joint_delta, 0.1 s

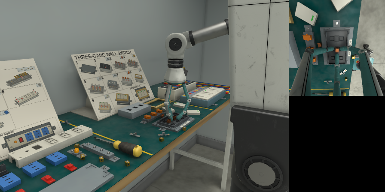R joints 54 82 -74 105 -101 72 54, 392 -416 28, 0 0 -100, -87 50 0, 22, tips 0 -18 199, 15 9 199, -14 9 199. Torso joints 397. Base. Camera -28 354 359, 57 -77 -27, -80 -59 1

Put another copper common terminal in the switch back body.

R506506506508505511501502t500501500i500500500m497501501 B500500500
